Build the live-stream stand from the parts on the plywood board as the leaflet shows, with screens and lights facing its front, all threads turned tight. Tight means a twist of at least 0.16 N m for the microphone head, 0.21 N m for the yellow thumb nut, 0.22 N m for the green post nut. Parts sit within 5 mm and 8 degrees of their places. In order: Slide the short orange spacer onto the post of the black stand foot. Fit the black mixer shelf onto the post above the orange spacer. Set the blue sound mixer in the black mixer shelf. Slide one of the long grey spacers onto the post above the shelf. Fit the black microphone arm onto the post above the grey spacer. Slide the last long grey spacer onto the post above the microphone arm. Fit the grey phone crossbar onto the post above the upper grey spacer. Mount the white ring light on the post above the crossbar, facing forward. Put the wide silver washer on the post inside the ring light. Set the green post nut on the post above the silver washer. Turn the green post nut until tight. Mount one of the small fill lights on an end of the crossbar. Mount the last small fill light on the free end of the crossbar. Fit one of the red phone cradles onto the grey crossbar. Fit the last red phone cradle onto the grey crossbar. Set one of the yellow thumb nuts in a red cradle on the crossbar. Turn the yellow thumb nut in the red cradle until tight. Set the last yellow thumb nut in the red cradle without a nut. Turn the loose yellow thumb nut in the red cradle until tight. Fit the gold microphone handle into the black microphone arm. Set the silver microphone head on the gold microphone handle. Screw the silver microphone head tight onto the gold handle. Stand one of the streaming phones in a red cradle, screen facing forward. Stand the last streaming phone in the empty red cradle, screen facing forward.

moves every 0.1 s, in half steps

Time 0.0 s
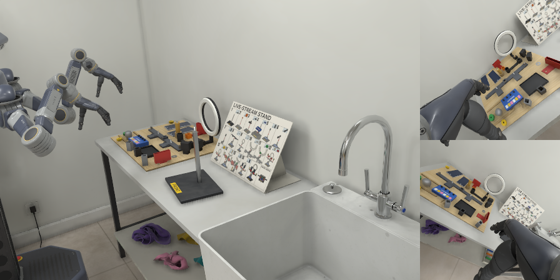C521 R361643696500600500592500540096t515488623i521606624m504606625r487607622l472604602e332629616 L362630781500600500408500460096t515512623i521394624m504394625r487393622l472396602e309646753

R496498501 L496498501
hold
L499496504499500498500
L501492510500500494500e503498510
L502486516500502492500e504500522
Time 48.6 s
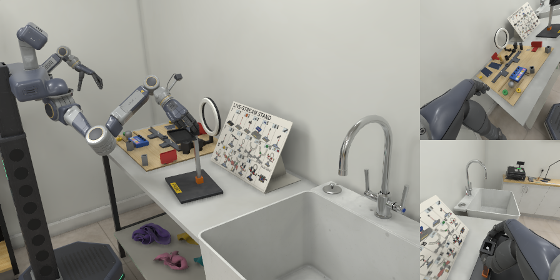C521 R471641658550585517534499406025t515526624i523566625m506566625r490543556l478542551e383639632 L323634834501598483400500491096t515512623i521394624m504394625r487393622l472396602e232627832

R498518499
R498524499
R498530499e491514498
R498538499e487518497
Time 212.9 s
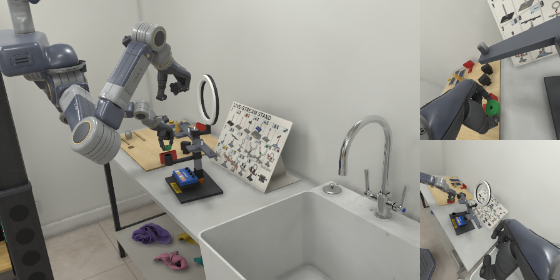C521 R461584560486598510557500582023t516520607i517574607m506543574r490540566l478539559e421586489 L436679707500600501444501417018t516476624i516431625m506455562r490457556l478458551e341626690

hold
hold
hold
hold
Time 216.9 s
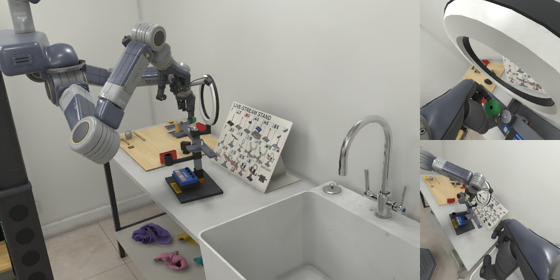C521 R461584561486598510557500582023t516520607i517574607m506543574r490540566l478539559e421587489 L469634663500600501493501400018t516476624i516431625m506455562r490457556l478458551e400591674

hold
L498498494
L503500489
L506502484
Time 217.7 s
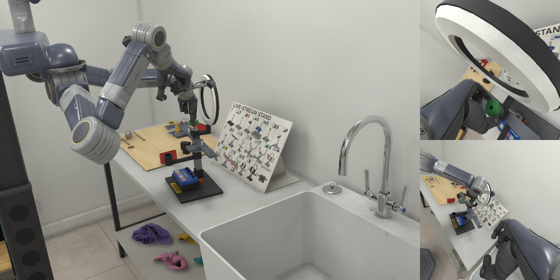C521 R461584560486598510557500582023t516520607i517574607m506543574r490540566l478539559e421587489 L472635658499600501493501400018t516476624i516431625m506455562r490457556l478458551e402591669

hold
L496504501
L496508499
L496508499
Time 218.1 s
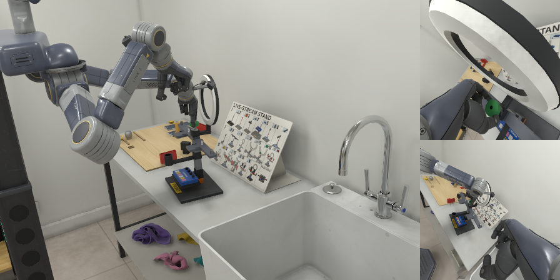C521 R461584561486598510557500582023t516520607i517574607m506543574r490540566l478539559e421587489 L472637658500600501493501400018t516476624i516431625m506455562r490457556l478458551e401592669

L496506501
L496504501
L496504501
L496504501
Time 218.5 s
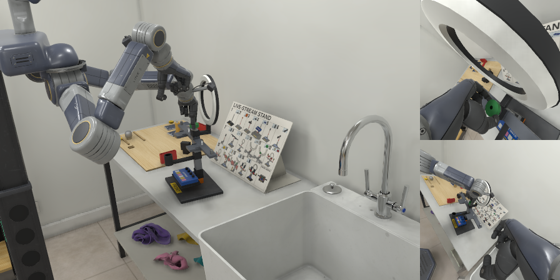C521 R461584561486598510557500582023t516520607i517574607m506543574r490540566l478539559e421587489 L472638658499600501493501400018t516476624i516431625m506455562r490457556l478458551e401593669

L498502501500506500500
L498500501500546500500e481504543
L499500502500588500500
L497500503500606500500
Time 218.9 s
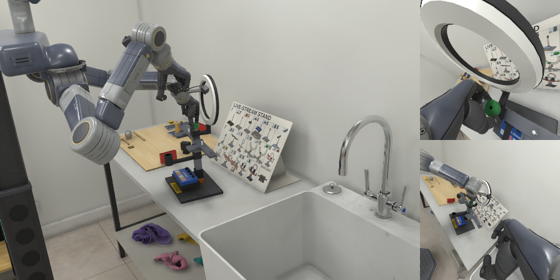C521 R461584560486598510557500582023t516520607i517574607m506543574r490540566l478539559e421587489 L472639658499600501460501408018t515476624i515431625m506455562r490457556l478458551e396594678

L497500503498610499500e433510589
L499500502498610501500
L498500501500608500500e436500568
L498500501499602498500e447488556
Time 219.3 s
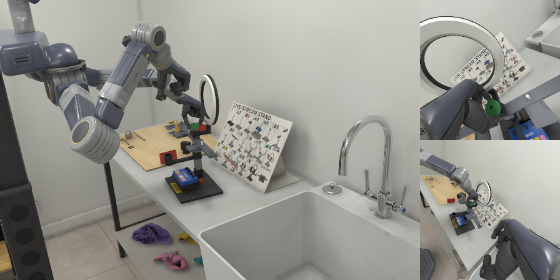C521 R461584561486598510557500582023t516520607i517574607m506543574r490540566l478539559e421587489 L472639658499600501406500467018t516476624i515431625m506455562r490457556l478458551e382596695

L498500501498594499500
L498500501498586501500
L499498502498582499500e492496508
L499498502498578499500
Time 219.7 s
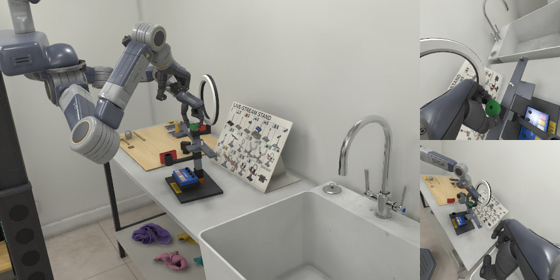C521 R461584561486598510557500582023t516520607i517574607m506543574r490540566l478539559e421587489 L472639658500600501406500533018t516476624i515431625m506455562r490457556l478458551e377593701

L499500502499580498500
L498500501500584500500
L498500501500576500500
L498498501499546498500
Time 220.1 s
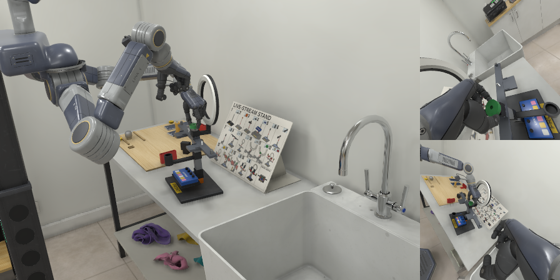C521 R461584561486598510557500582023t516520607i517574607m506543574r490540566l478539559e421587488 L472639658500600500441500580018t517476624i515431625m506455562r490457556l478458551e383593695

Le512492492
L498498501500502500500t498486497
hold
hold
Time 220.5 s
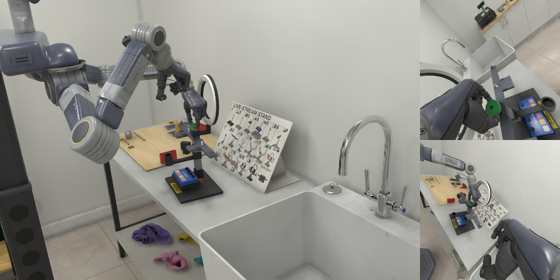C521 R461584561486598510557500582023t516520607i517574607m506543574r490540566l478539559e421587489 L472639658501600500446501584018t517476624i515431625m506455562r490457556l478458551e384592695

L496498501500498500500t499490498i501510498
L494498500499496502500t500497500i500503500
Lt500501500i500499500
L496498499500494500500t501502500i500498500
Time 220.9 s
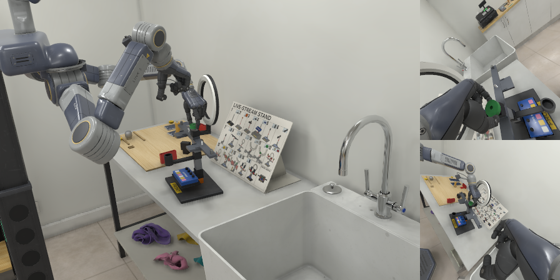C521 R461584561486598510557500582023t516520607i517574607m506543574r490540566l478539559e421587489 L472639658500600499445500583020t516477625i515430625m506455562r490457556l478458551e384592695

L496498499500464500500t501503500i500497500
L494500502500432500500t501504500i500496500m500500501e463504531
L494500500500420500500t500505500i500495500m500501505r500501502l500501501e465512524
L496498499500418500500t499504500i500496500m500502507r500502506l501502505e477536500
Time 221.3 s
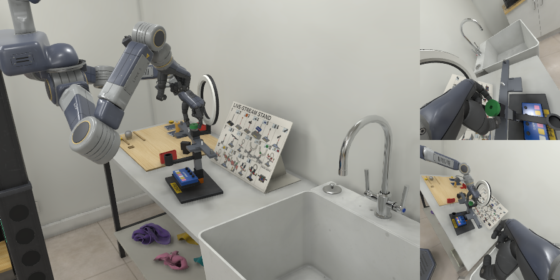C521 R461584561486598510557500582023t516520607i517574607m506543574r490540566l478539559e421587488 L471639658500600500415500553026t516482625i515426625m506456564r490457556l478459551e378594700

L498498499500416500500t499502500m500502508r500502504e489560474
L500498500500408500500m500500506r500502506e503572449
L500500500500402500500t499500500m500499505r500501505l500501505
L496502501500396500500r500501505
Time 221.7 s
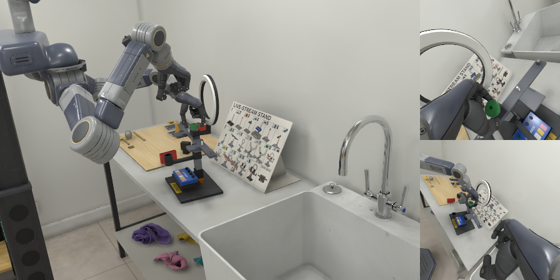C521 R461584561486598510557500582023t516520607i517574607m506543574r490540566l478539559e421587489 L472639658500600499401500488029t516484625i515423625m506457572r490460563l479461556e378606692

L496500501502392499500r500500502l500500503
L496500501502390501500r500500501
L498500501501388502500t500498500i500502500r500500501
L496500499501388502500t500494500i500505500
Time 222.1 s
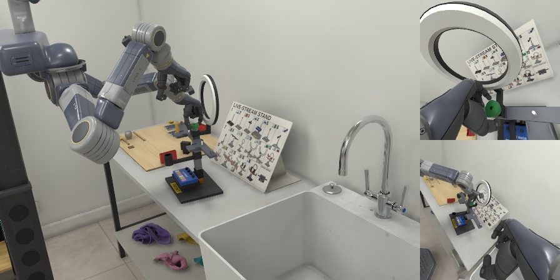C521 R461584561486598510557500582023t516520607i517574607m506543574r490540566l478539559e421587489 L472639658501600499442500419029t515484625i515424625m506456574r490460566l478461559e390606678

L496500499501390504500e569458411
L493500498501424504500t500495500i500505500
L493498498502470501500
Lt500493499i500507499m500500499r500500498l501500499
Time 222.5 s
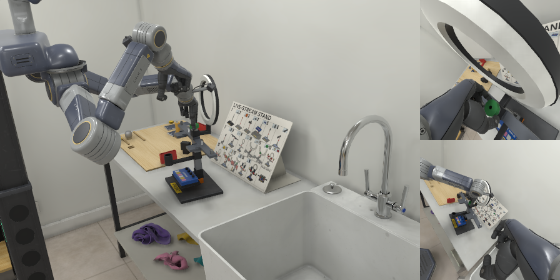C521 R462584560486598510557500582023t516520607i517574607m506543574r490540566l478539559e421587489 L472639658501600500493501400021t515478625i515428626m506456574r490460566l478461559e399600665

L494498502500504500500t501490498i501511498m500500497r500500497l501500497
L494498502498534501500i501509498
L496500501500576500500t500490498i501510498m500500497r500500497
L496498501500600500500t499492498i501509498m500500497r500500497l501500498e443530578
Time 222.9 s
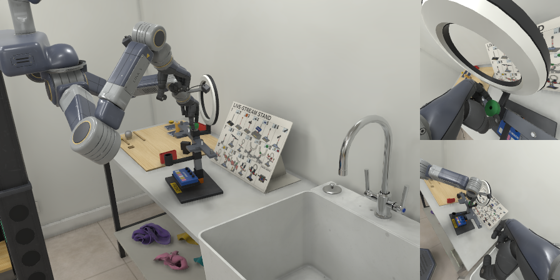C521 R461584560486598510557500582023t516520607i517574607m506543574r490540566l478539559e421587489 L472639658501600500465500406018t516476624i515430625m507456571r490460563l479461557e395604671

L496498501500608500500i501508498m500500497l501500498
L496500501500610500500m500500497r500500497l500500498e435516574
L496498501498610501500i501508499m500500497r500500497l500500498
L496498501498604501500t498491498i501509498m500500497l500500498
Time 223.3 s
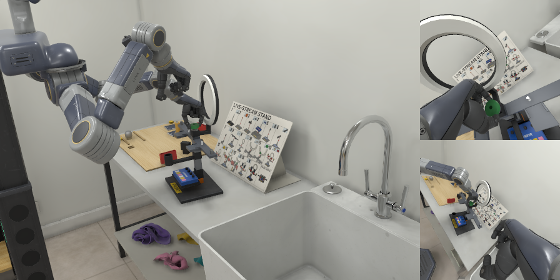C521 R461584561486598510557500582023t516520607i517574607m506543574r490540566l478539559e421587489 L472639658499600500407500462018t516476624i515430625m507456567r490460560l479461554e381607687

L496498501498598499500t498490498i501511498m500500497r500499498l500499498e464494541
L496498501498596499500t498491498m500500497
L497498503498594499500t499492498i502510498m500499498r499499498l500499499
L499498502498592499500t499494499i501507499e515468510
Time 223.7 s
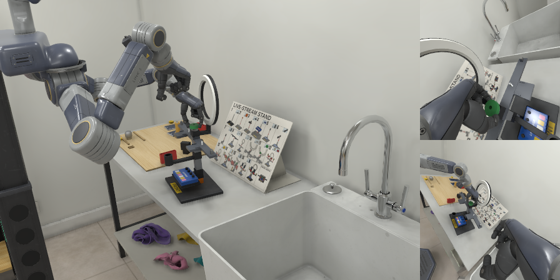C521 R461584561486598510557500582023t516520607i517574607m506543574r490540566l478539559e421587488 L471639658500600500406500534018t515476624i514430625m507456563r490459558l479460552e376605694

L499498502498590501500t500498500i501502500m500500501r500501500
L499498502498590501500t500501500i499499500r501500501l500501501
L498496501498566501500t500502500i500498500
Lt500504500i500497500
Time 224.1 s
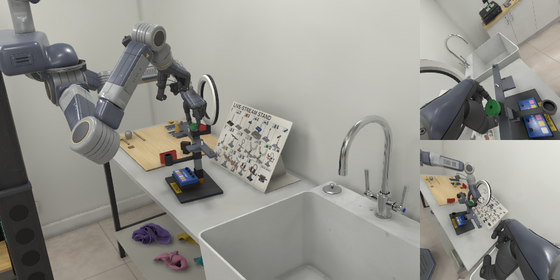C521 R461584561486598510557500582023t516520607i517574607m506543574r490540566l478539559e421587489 L472639658500600500443500582020t516477624i514428625m507456564r491459558l478460553e384598692

L496498499500480500500t500504500i500496500
L496498501500436500500t499505500i500495500m500501505r499500503l500500502
L494500500500410500500m500500506r499501504l501501503e459554501
L496498499499402498500m500500506l501500505e469574469
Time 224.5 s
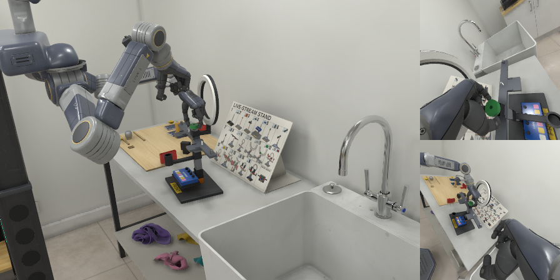C521 R461584561486598510557500582023t516520607i517574607m506543574r490540566l478539559e421587488 L471639658499600500416499555027t515482624i514423626m507457568r490460560l478461555e378605693

L498498501499400498500i501500500m500500505r500501503
L500498500500400500500m500500504l500500503
L500500500502398501500r500500502
L498500499502396501500r500500502
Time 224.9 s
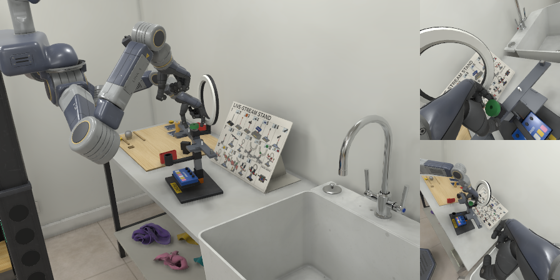C521 R461584561486598510557500582023t516520607i517574607m506543574r490540566l478539559e421587488 L471639658500600499402500482029t515483624i515423626m507456574r490461564l479461559e378613685

L498500501502392499500l500500501
L498500501502390499500
L498498501502388501500t500496500i500504500r500499501
L496498499501388502500t500495500i500505500
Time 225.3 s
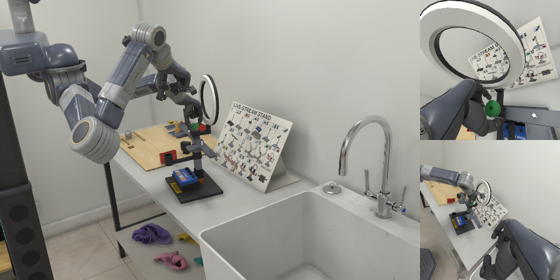C521 R461584561486598510557500582023t516520607i517574607m506543574r490540566l478539559e421587489 L472639658501600499447500415028t515483624i515424626m507456574r490460565l479461560e390610671

L495498497501398502500i500505500e564450422
L495498497502436501500t500496500i500504500
L494498500t500499500
Lt500494499i500507499m500500499r500500499l500500499
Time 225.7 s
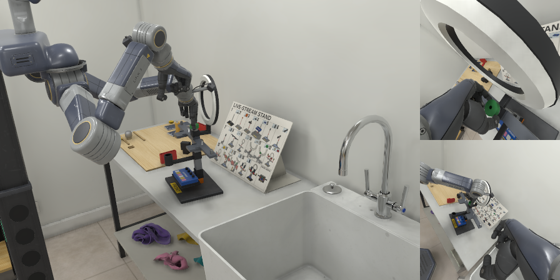C521 R461584560486598510557500582023t516520607i517574607m506543574r490540566l478539559e421587489 L472639658501600501494501400021t515478624i515428626m507456574r490460566l479461560e399604661

Lt501490498i501512497m500500497r500500497l501500497
Lt501488497i502514496
Lt501486497i502514496m500500497r500500497
L498498501500524500500i501513497m500500497r500500497l501500497
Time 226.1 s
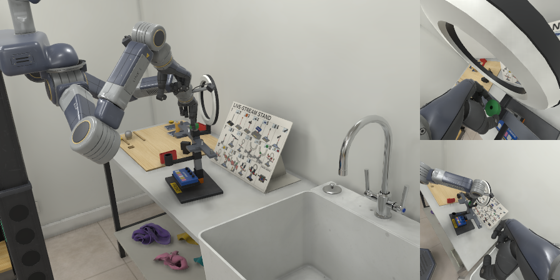C521 R461584561486598510557500582023t516520607i517574607m506543574r490540566l478539559e421587489 L472639658500600501494501400017t516476624i516431625m507456571r490460563l479461557e398604661

L498500501500568500500m500500497
L499500502498600501500m500500497r500500497e444540574
L497500503498610501500t500488497m500500497r500500497l500500498
L496500501499610498500t500490498i502512498m500500497l500500498e434528570
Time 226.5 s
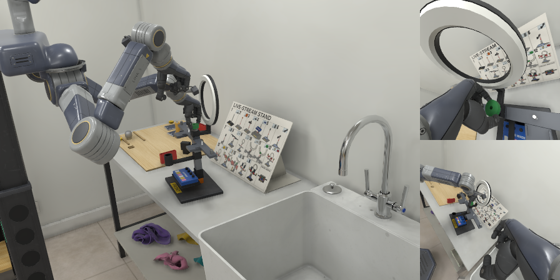C521 R461584561486598510557500582023t516520607i517574607m506543574r490540566l478539559e421587489 L472639658500600500434500425017t516476624i515431625m507456567r491460559l479461554e388611674

L498500501499610498500t499491498i502510498m500500497r500499498l500499498
L498500501500608500500t499492498i502509498m500500497
L496500501498604501500t498494499i501507499m500499498r499499499l500499499
L496500501498600499500t499496499i501506499r499499499l500499500e482484538
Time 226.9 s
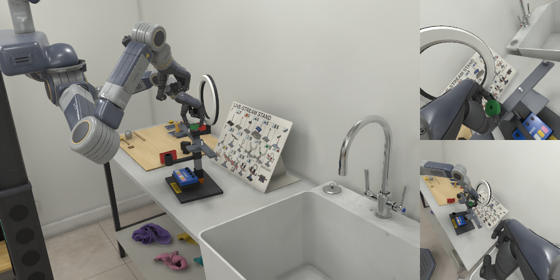C521 R461584561486598510557500582023t516520607i517574607m506543574r490540566l478539559e421587489 L472639658499600500400499497018t515476624i515430625m507456563r491459558l479460552e377613686

L498500501498598499500t499495499m500499501r499498500
L496500501498600501500t500497499i501505499m500500501r500499500
L497500503498600501500t500499500i500501500r500501500e539452506
L499500502498596501500t500501500i500499500m500501499l500501500
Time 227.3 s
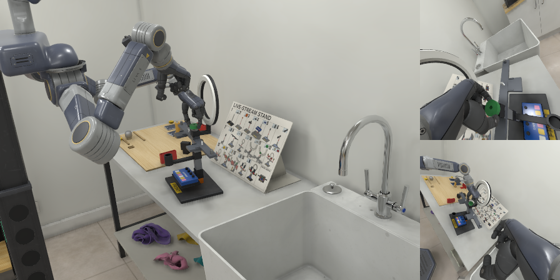C521 R461584561486598510557500582023t516520607i517574607m506543574r490540566l478539559e421587488 L472639658500600501425499566019t515476624i515430625m507455564r490458557l479459552e380606690

L498498501498560499500t500502500i500498500
L498496499498514499500t500503500i500497500m500500499
L496498501500462500500t499504500i500495500m500500501
L494500502501422502500t499505500i500495500m500501505r500500502l501501502e458544505
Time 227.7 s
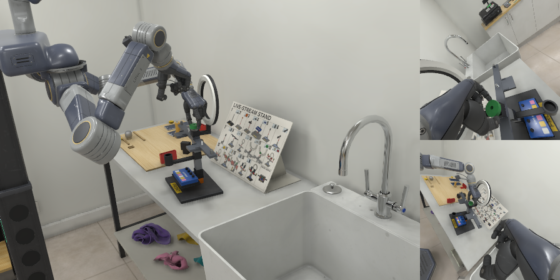C521 R461584561486598510557500582023t516520607i517574607m506543574r490540566l478539559e421587488 L472639658500600500435500576024t516480624i515426625m507456563r490460557l478460552e382604689

L494498500500404500500m500500506r500499505l501501505e459558486
L498496501499400498500t500502500m500500506r500500505
L498498501500398500500m499500506
L500500500500398500500m499500505r500500502l500500502
